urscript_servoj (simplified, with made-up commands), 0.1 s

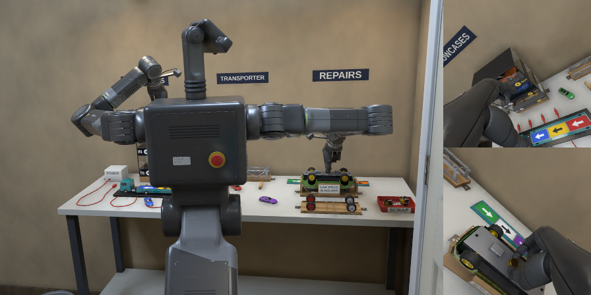R joints 66 85 -83 99 68 -39 27, 450 -481 103, -1 0 -100, 100 -4 -1, 4, tips 15 33 124, 16 60 125, 7 44 64, -10 41 57, -22 41 52. L joints 83 43 -49 112 63 -106 53, 475 194 365, 0 0 -100, -100 0 0, 96, tips 15 12 123, 21 -106 124, 4 -106 125, -13 -107 122, -28 -104 102. Torso joints 328. Base. Camera -1241 -144 669, 96 6 -26, 5 -100 -5
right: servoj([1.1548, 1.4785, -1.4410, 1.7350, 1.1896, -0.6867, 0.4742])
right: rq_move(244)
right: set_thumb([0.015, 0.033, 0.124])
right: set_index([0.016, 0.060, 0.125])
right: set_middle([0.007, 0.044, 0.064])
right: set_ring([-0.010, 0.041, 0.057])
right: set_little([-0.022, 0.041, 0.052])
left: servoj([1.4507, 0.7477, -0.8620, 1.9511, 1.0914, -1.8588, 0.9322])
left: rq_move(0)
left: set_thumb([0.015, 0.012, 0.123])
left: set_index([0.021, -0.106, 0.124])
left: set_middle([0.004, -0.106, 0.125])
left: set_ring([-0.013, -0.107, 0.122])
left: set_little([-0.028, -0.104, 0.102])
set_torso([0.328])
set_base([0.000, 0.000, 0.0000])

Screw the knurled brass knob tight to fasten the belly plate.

right: servoj([1.2168, 1.4411, -1.5011, 1.8149, 0.8789, -0.8934, 1.0481])
right: rq_move(255)
right: set_thumb([0.017, 0.045, 0.120])
right: set_index([0.018, 0.048, 0.121])
right: set_middle([0.007, 0.045, 0.062])
right: set_ring([-0.010, 0.041, 0.056])
right: set_little([-0.022, 0.042, 0.051])
set_base([0.000, 0.000, 0.0001])
